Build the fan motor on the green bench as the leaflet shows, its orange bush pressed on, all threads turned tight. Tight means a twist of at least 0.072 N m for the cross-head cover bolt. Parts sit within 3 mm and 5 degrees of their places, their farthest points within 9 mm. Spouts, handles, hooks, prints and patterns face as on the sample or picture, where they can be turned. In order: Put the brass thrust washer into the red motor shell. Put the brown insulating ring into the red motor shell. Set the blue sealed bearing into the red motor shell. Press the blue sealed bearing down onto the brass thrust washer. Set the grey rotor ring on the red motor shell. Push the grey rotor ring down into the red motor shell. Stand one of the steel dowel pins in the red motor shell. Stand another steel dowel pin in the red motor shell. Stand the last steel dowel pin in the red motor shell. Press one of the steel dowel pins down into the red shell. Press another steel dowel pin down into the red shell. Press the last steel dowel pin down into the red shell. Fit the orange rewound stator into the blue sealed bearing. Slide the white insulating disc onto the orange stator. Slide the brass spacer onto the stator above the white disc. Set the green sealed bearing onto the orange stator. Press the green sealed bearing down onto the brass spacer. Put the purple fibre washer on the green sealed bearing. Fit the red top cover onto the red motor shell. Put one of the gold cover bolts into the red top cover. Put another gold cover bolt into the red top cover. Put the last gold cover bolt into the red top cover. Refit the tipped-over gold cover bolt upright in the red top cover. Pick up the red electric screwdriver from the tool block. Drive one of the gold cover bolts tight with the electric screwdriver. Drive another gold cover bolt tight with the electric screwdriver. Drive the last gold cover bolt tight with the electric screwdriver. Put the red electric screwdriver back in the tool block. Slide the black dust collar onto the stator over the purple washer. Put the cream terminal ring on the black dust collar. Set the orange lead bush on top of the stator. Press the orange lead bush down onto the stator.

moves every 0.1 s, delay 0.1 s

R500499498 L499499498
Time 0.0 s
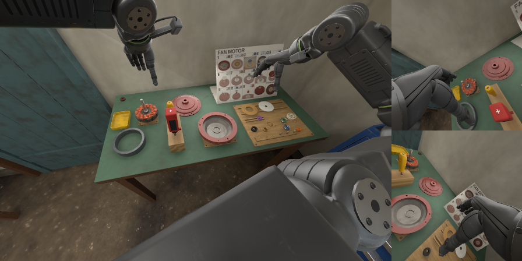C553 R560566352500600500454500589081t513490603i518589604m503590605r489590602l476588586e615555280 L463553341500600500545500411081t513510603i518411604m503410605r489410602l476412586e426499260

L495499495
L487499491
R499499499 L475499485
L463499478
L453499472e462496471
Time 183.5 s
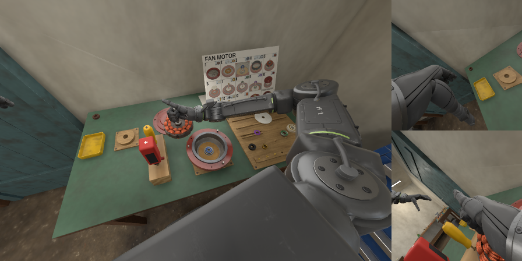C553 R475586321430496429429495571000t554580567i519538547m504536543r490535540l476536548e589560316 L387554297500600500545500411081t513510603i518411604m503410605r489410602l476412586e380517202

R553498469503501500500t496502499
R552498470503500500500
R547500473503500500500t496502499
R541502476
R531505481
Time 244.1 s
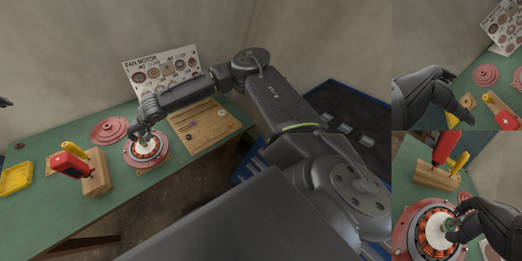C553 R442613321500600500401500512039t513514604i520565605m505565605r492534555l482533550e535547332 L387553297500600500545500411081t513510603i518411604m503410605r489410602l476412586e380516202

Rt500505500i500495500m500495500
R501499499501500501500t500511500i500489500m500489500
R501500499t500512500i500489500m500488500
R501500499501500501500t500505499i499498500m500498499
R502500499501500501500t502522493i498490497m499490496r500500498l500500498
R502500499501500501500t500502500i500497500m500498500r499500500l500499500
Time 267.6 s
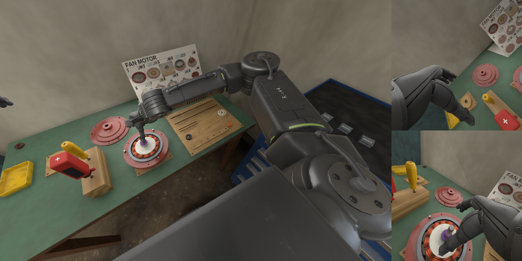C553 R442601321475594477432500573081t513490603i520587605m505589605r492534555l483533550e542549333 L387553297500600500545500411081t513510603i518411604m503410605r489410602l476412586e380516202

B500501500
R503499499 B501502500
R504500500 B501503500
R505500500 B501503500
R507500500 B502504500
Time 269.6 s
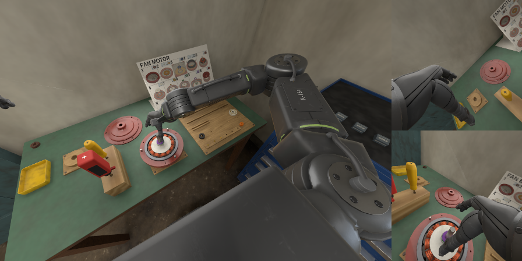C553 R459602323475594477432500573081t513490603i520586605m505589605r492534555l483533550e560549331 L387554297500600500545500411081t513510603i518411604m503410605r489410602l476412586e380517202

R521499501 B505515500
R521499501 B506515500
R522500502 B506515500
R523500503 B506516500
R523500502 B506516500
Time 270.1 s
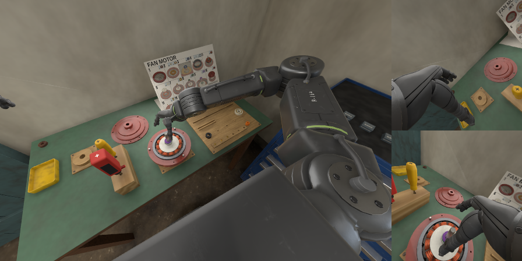C553 R468602324475594477432500573081t513490603i520586605m505589605r492534555l483533550e569550328 L387554297500600500545500411081t513510603i518411604m503410605r489410602l476412586e380517202

R523499501 B506516500
R522499501 B505516501
R523499502 B505516501
R523500502 B506516500
R523500502 B506516499
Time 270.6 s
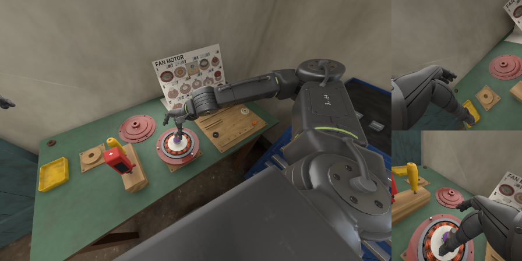C553 R477602325475594477432499573081t513490603i520586605m505589605r492534555l483533550e579550324 L387554297500600500545500411081t513510603i518411604m503410605r489410602l476412586e380517203

R522500503 B506515500
R522500502 B506515500
R522499501 B506515500
R522499501 B505515500
R521499501 B505515500
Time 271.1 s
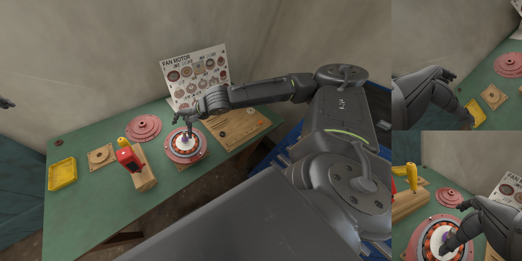C553 R486602326475594477432500573081t513490603i520586605m505589605r492534555l483533550e588550318 L387554297500600500545500411081t513510603i518411604m503410605r489410602l476412586e380517202

R521500501 B505515500
R520500502 B505514500
R519500502 B505513500
R519499502 B505513500
R518499502 B505512500
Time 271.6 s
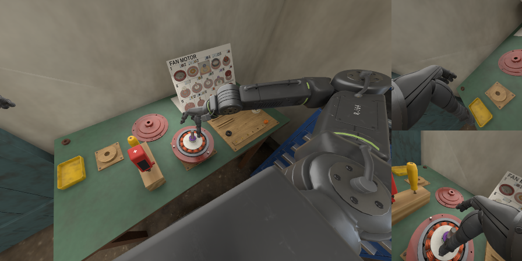C553 R494602327475594477432500573081t513490603i520586605m505589605r492534555l483533550e596550312 L387554297500600500545500411081t513510603i518411604m503410605r489410602l476412586e380517202

R517499501 B504511500
R516500501 B504511500
R516500501 B504511500
R514500500 B504510500
R513499501 B503509500
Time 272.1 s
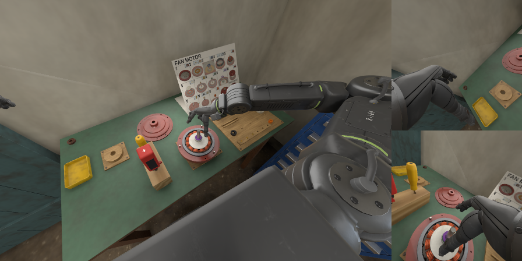C553 R500602328475594477432500573081t513490603i520586605m505589605r492534555l483533550e601551306 L387554297500600500545500411081t513510603i518411604m503410605r489410602l476412586e380517203

R512499501 B503508500
R511499500 B502507500
R510500500 B502506500
R509500500 B502506500
R508500500 B502505500
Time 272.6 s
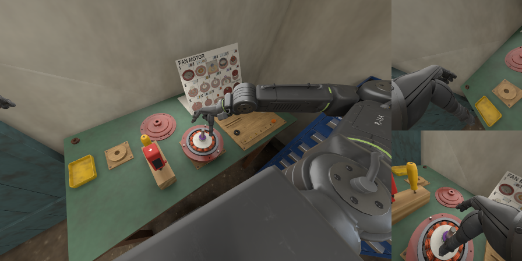C553 R505602329475594477432500573081t513490603i520586605m505589605r492534555l483533550e604551302 L387554297500600500545500411081t513510603i518411604m503410605r489410602l476412586e379517203

R506499500 B502504500
R505499500 B501503500
R504499500
B500501500
hold
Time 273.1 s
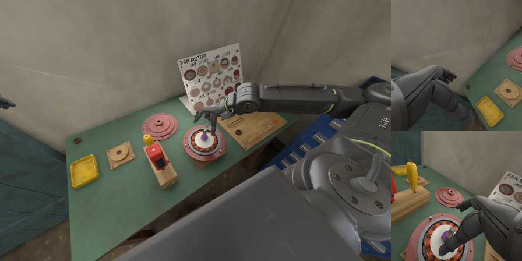C553 R507602329475594477432500573081t513490603i520586605m505589605r492534555l483533550e605551301 L387554297500600500545500411081t513510603i518411604m503410605r489410602l476412586e380517203

R501500499
hold
hold
hold
R494495502501498500500t500503501i500497500m500496500
R486491507502496499500t500509501i500492500m500490500
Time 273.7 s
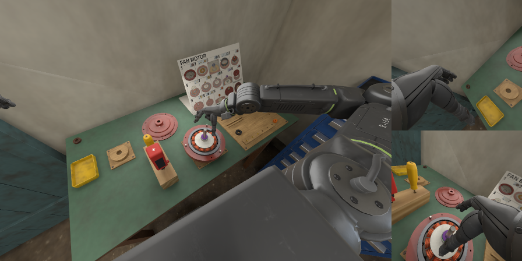C553 R506602329475594477432500573081t513490603i520585606m505588605r492534555l483533550e605551301 L387554297500600500545500411081t513510603i518411604m503410605r489410602l476412586e379517203

R473490514504492498500t500511501i500490500m500487500
R463492519505490497500t500511500m500494500
R453495524506487497500t500504500i500499499m500495500
R446497528507486497500t500501500i500502500m500499500
R442498530507484497500t500508500i500496500m500494500l500500499
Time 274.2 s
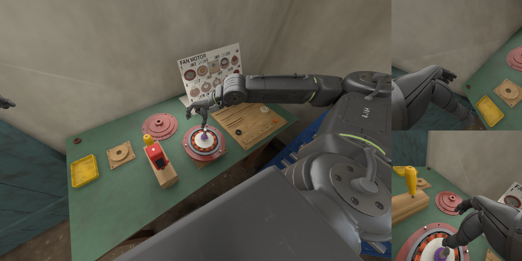C553 R494599336481596479423498564062t513502605i520576605m505577605r492534555l483533550e591549316 L387554297500600500545500411081t513510603i518411604m503410605r489410602l476412586e380517203

R440498530508484497500t500502500i500498500m500498500l499500500e437494539
R440498530508484497500t500511500i500495500m500495500l500500499e434494534
R440499530508484497500t500498500i500501500m500501500l500500501e433494528
R440501531508484497500
R441504530509484497500
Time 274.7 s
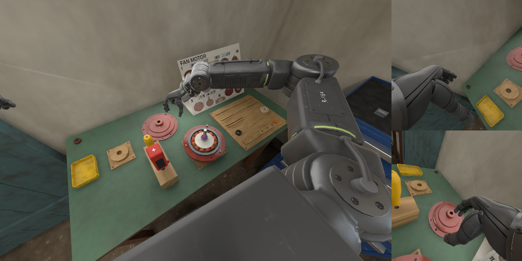C553 R467599351491599486409498542055t513507605i520574606m505574605r492534555l482533550e564547330 L387554297500600500545500411081t513510603i518411604m503410605r489410602l476412586e380517202

R445515528509484497500
R452527525508485497500
R465540518508486497500
R478547511507487498500
R489547505506488498500
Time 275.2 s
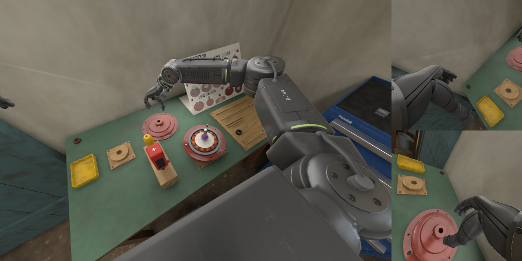C553 R450608360498600494403499523058t513504605i520575606m505575605r492534555l482533551e541555332 L387554297500600500545500411081t513510603i518411604m503410605r489410602l476412586e380517202

R496542502505491498500e482521497
R500534500504494499500
R501525500
R502516499
hold
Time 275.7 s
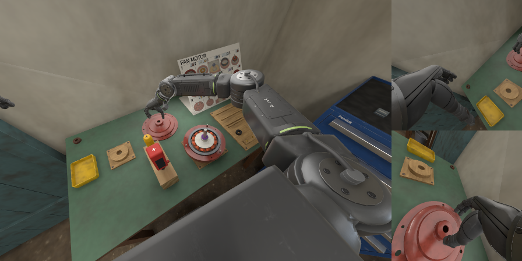C553 R448624361500600500401500512058t513504605i520575606m505575605r492534555l482533551e537562332 L387554297500600500545500411081t513510603i518411604m503410605r489410602l476412586e380517202

hold
hold
hold
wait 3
R502506501
R503513502
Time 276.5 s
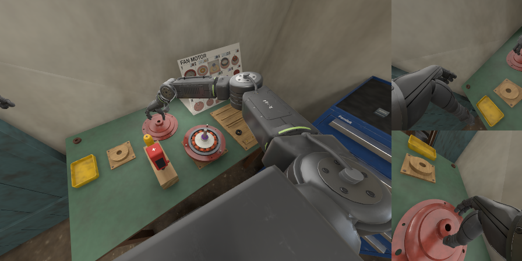C553 R448625362500600500401500512058t513504605i520575606m505575605r492534555l482533551e537562331 L387554297500600500545500411081t513510603i518411604m503410605r489410602l476412586e380517202

R503518501
R502519500
R502516500
R501512499
R501508499
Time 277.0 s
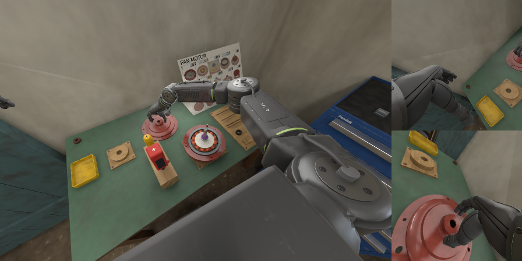C553 R448632362500600500401500512058t513504605i520575606m505575605r492534555l482533551e536567330 L387554297500600500545500411081t513510603i518411604m503410605r489410602l476412586e380517202

hold
hold
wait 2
Rt500504500i500496500m500495500
hold
Rt500504500m500495500
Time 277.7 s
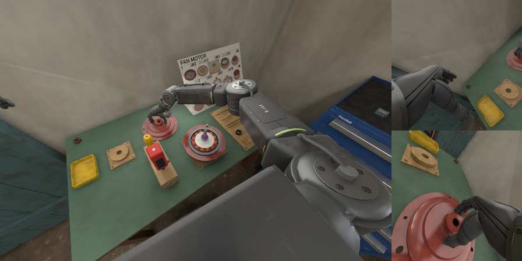C553 R448634362500600500401500512052t513507605i520572606m505571605r492534555l482533551e536568330 L387554297500600500545500411081t513510603i518411604m503410605r489410602l476412586e380517202

Rt500504500i500496500m500495500
Rt500504500i500496500m500495500
Rt500504500i500496500m500495500
Rt500504500i500495500m500495500
Rt500504500i500495500m501500500
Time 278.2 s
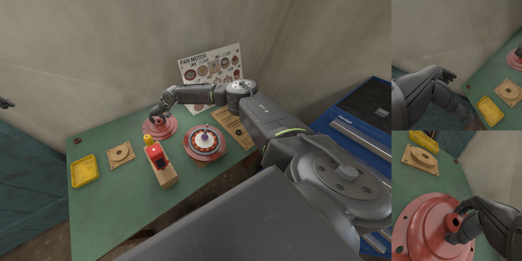C553 R448634362500600500401500512041t513512605i520566606m505565605r492534555l482533551e536568330 L387554297500600500545500411081t513510603i518411604m503410605r489410602l476412586e380517202

Rt499500500i500495500
Rt500506499i500497499m500496499l500500499
Rt501520496i499490498m499489497r499500498l500500498
Rt503532490i498485496m499484495l501500498
Rt503530491i498485497r500500498l501500498
Rt503532490i498483496m500484495r500500498l501500498
Rt504534488i498481495m500482494r500500498
Rr500500498l500500498
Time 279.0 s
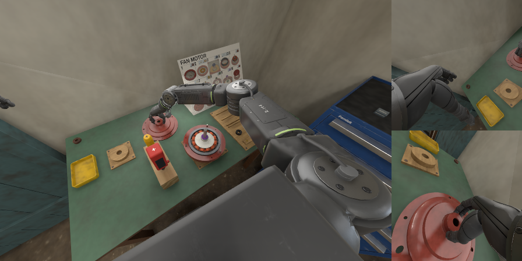C553 R448634362500600500401500512037t513515604i520564605m505564605r492534551l482533547e536568330 L387554297500600500545500411081t513510603i518411604m503410605r489410602l476412586e380517202

Rt504535487r500500498l500500498
Rr500500498
hold
Rr500500498l500501498
R501498499
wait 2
R501489499r500501499l500501499
R502479499
R510467498
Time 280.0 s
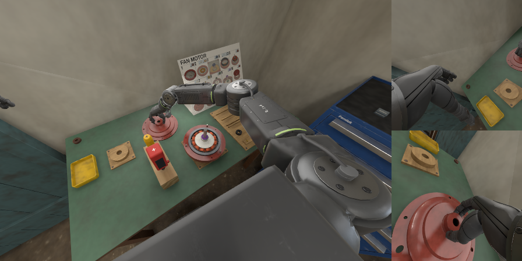C553 R449633362500600500401500512037t513515604i519564605m505564605r492534548l482534543e536566330 L387554297500600500545500411081t513510603i518411604m503410605r489410602l476412586e380517202

R521459497e524476506
R537458496r499501499e541473504
R550460495
R559463494
R562464494
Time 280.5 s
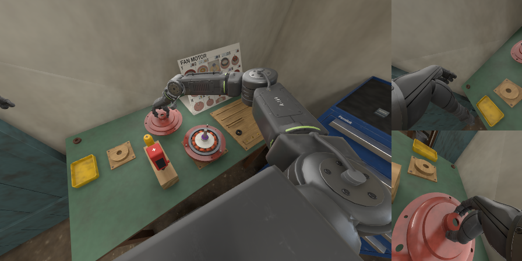C553 R463616361500600501401500512037t513515604i519564605m505564605r491536547l482535543e554557331 L387554297500600500545500411081t513510603i518411604m503410605r489410602l476412586e380517202

R563465494
R562467494
R559468494499499500500
R555470494e545488481
R549473495t502534487
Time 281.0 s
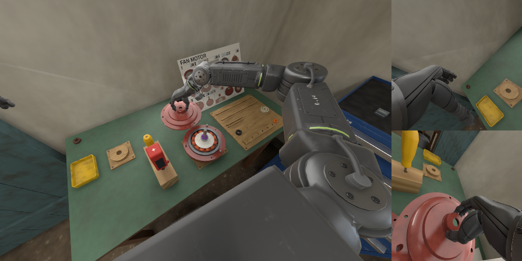C553 R485605359500600500401499512037t513515604i519564605m505564605r491536547l482535543e577551325 L387554297500600500545500411081t513510603i518411604m503410605r489410602l476412586e380517202

R543477495
R536480496
R531483496
R524486497
R518489497
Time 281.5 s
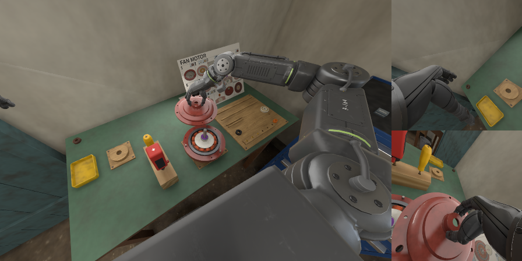C553 R502596358499600500401499512037t513515604i519564605m505564605r491536547l482535543e588549318 L387554297500600500545500411081t513510603i518411604m503410605r489410602l476412586e380517202

hold
hold
R502497499
hold
hold
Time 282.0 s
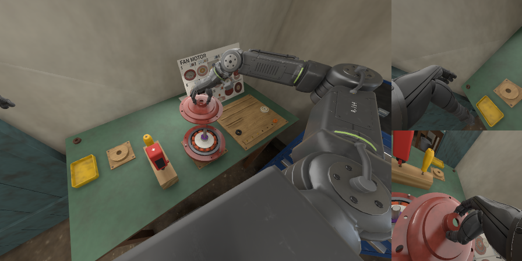C553 R504595357500600500401500512037t513515604i519564605m505564605r491536547l482535543e590549316 L387554297500600500545500411081t513510603i518411604m503410605r489410602l476412586e380517202

hold
hold
hold
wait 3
R499499498
hold
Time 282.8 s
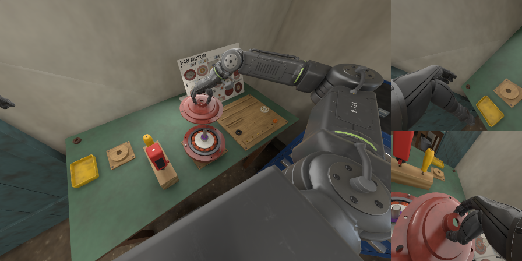C553 R504595357500600500401500512037t513515604i519564605m505564605r491536547l482535543e590549316 L387554297500600500545500411081t513510603i518411604m503410605r489410602l476412586e380517202

hold
hold
R501498491
R502498481
R504498469500499500500
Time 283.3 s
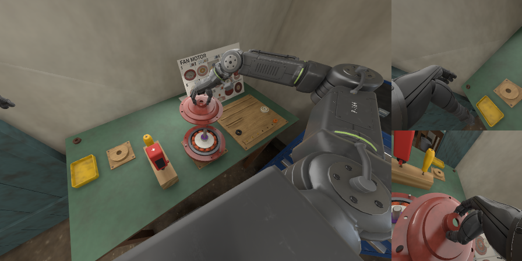C553 R504595355500600500401500512037t513515604i519564605m505564605r491536547l482535543e591549315 L387554297500600500545500411081t513510603i518411604m503410605r489410602l476412586e380517202

R505498459
R506499450500499499500
R506500446500499499500
R506504449
R505510456
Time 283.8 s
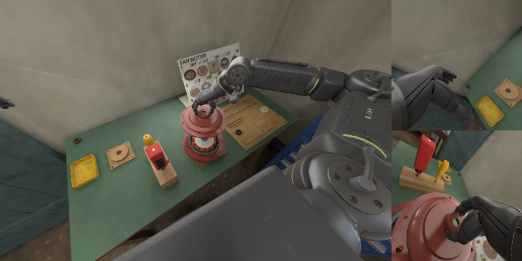C553 R507596335501600500401500510037t513515604i519564605m505564605r491536547l482535543e599550309 L387554297500600500545500411081t513510603i518411604m503410605r489410602l476412586e380517202

R504517470499499500500
R502522483
R501521492
R501518496
R500512498
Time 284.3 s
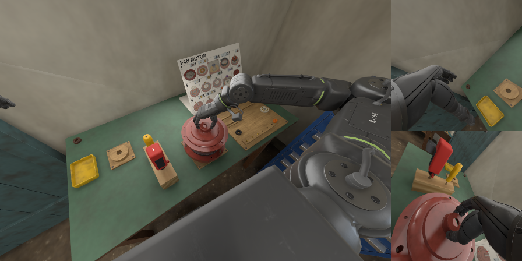C553 R507604329500600499400501510037t513515604i519564605m505564605r491536547l482535543e601551306 L387554297500600500545500411081t513510603i518411604m503410605r489410602l476412586e380517202

R500508498
R500505499
R500503499
R500503499
R501503499
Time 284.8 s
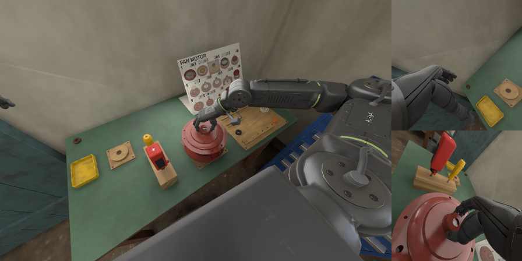C553 R507607329500600499400501510037t513515604i519564605m505564605r491536547l482535543e600552306 L387554297500600500545500411081t513510603i518411604m503410605r489410602l476412586e380517202

R501503499
R501503499
R500502499
hold
hold
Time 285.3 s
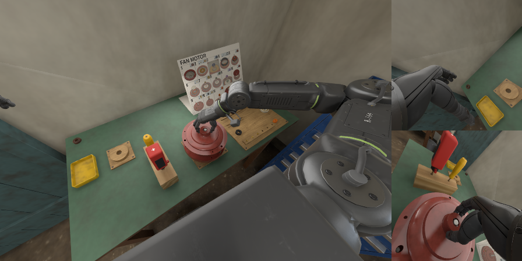C553 R508609329501600499400501510037t513515604i519564605m505564605r491536547l482535543e600553307 L387554297500600500545500411081t513510603i518411604m503410605r489410602l476412586e380517202

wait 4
R500502499
R500507499
R501511498
R501512498
R501511498
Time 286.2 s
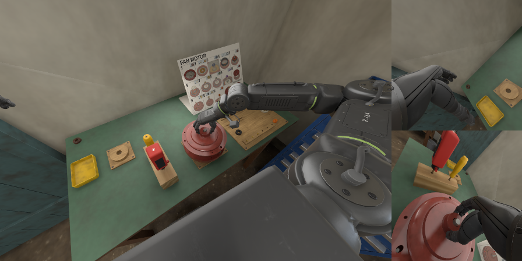C553 R508612329501600499400501510037t513515604i519564605m505564605r491536547l482535543e600553307 L387554297500600500545500411081t513510603i518411604m503410605r489410602l476412586e380517202

R500510499e497499504
R500507499
R500504499
R500503499
R500502499
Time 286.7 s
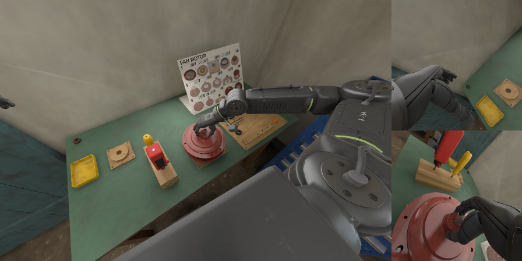C553 R508616329501600499400501509037t513515604i519564605m505564605r491536547l482535543e599553308 L387554297500600500545500411081t513510603i518411604m503410605r489410602l476412586e380517202

R500502499
R501501499
R501501499
R500501499
R500502499
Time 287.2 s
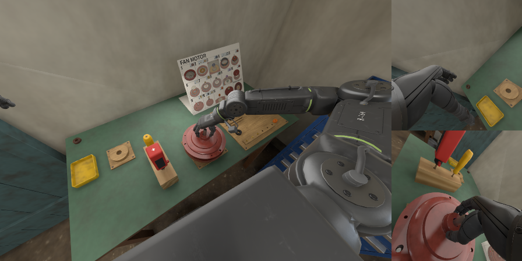C553 R508617329500600499400500510037t513515604i519564605m505564605r491536547l482535543e599554308 L387554297500600500545500411081t513510603i518411604m503410605r489410602l476412586e380517202

R500504499
R500505499
R501506499
R501507499
R501508499
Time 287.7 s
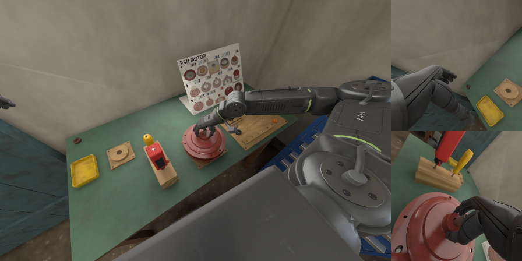C553 R507618330500600500400500510037t512514604i519563605m505563605r491536547l482535543e599554308 L387554297500600500545500411081t513510603i518411604m503410605r489410602l476412586e379517203

hold
R501507498
hold
hold
hold
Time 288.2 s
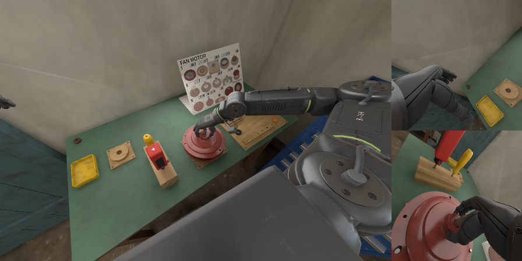C553 R507618330499600500400499510037t512513604i519563604m505562605r491536547l482535543e599554308 L387554297500600500545500411081t513510603i518411604m503410605r489410602l476412586e379517203

R501503498
R501500498
R501499498
hold
hold
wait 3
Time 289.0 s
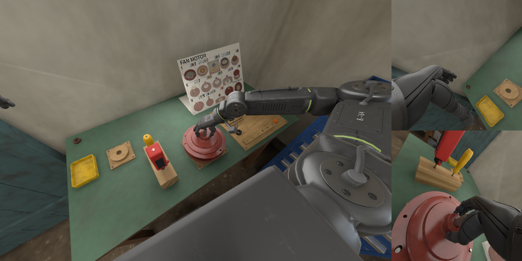C553 R508618329500600499400500510037t512514604i519563605m505563605r491536547l482535543e599554308 L387554297500600500545500411081t513510603i518411604m503410605r489410602l476412586e380517202

hold
R500500499
R501500501
R501500503501498499500
R501499504501496500500
R502500504501498500500
R502500505500502500500
R502500505500505499500
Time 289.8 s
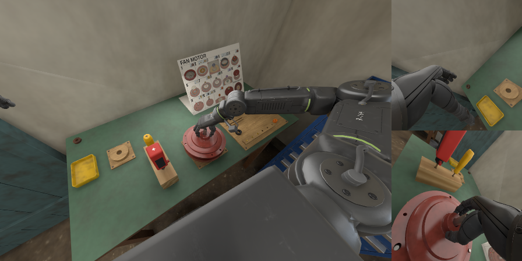C553 R508618330500600500400500508037t514514604i520563605m505563605r491536547l482535543e599554309 L387554297500600500545500411081t513510603i518411604m503410605r489410602l476412586e380517203

R502500505500505499500
R502500505501502499500
R502500504501499500500
R502501501
R501503498
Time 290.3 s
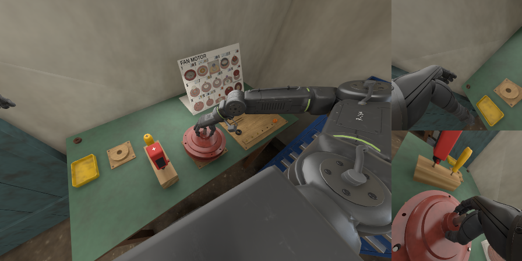C553 R508618331500600500400500510037t514514604i520564605m505563605r491536547l482535543e599554309 L387554297500600500545500411081t513510603i518411604m503410605r489410602l476412586e380517203

R500504496
R500505495
R500506495
hold
R500507496
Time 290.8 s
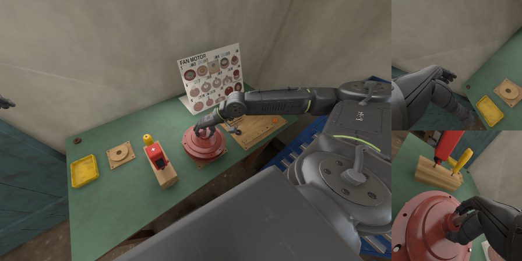C553 R507618330499600500400499510037t513514604i519563604m505563605r491536547l482535543e599554308 L387554297500600500545500411081t513510603i518411604m503410605r489410602l476412586e379517203

hold
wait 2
R501503497
R501500497
R500499497
hold
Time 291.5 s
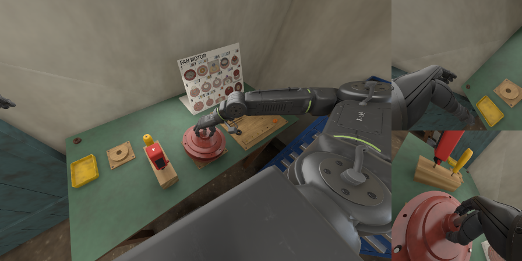C553 R508618329499600500401499510037t512513604i519563604m505562605r491536547l482535543e599554308 L387554297500600500545500411081t513510603i518411604m503410605r489410602l476412586e380517202

hold
hold
hold
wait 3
R501500499500499499500
R501500500500498499500
